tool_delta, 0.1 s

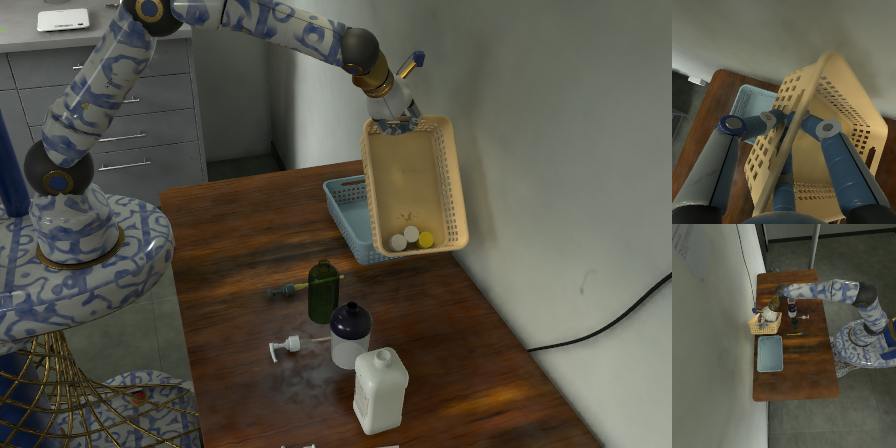R 154 533 1071, 43 76 48, 20 44 -87, 0, tips 0 -8 145, 3 5 146, -6 4 145. Camera 864, 2 59 81, 100 -3 0

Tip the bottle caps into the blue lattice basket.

R503446508511500515539t500527481i468478465m533481467
